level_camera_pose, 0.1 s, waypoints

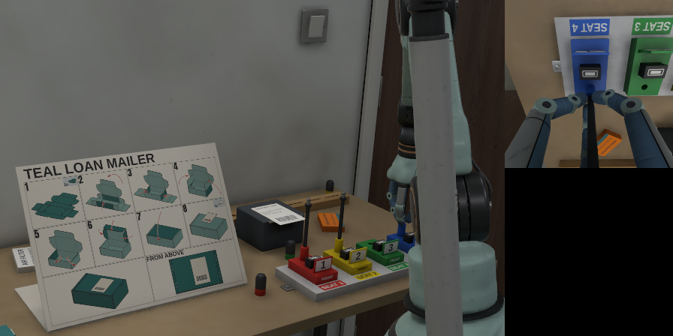R 380 619 1647, 0 100 0, -100 0 -6, 8, tips 0 -11 146, 12 6 147, -10 6 146. Base. Camera 702, 2 30 95, 100 -5 0
R595655662500600500400500494008t500500500i500500500m500500500 B500500500

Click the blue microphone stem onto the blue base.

R595659661499600499400499494010t500497500i500500499m497502500 B501500500
